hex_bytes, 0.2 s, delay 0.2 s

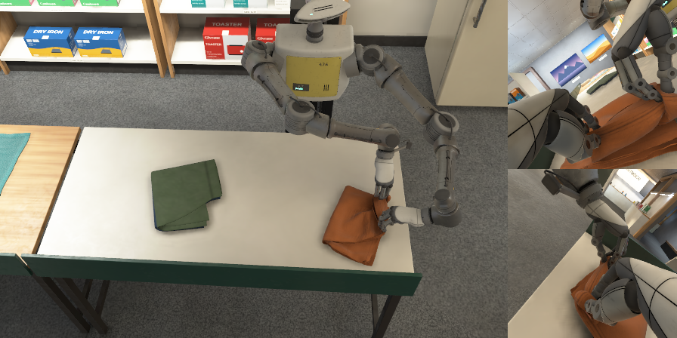R 429 1627 1124, 0 100 0, -14 0 -99, 0, tips 20 56 131, 17 73 136, 5 70 135, -11 65 131. L 414 1627 977, -45 89 7, 88 46 -13, 0, tips 19 -50 131, 27 -67 137, 5 -63 137, -11 -54 132. Base. Camera 1693, -3 79 61, 100 4 0

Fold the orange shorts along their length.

7F684E7EF7FA7FF819FFF8008008008008008008008008008008008007B68157F37E47F97F6FFF800800800800800800800800800800800800800800800
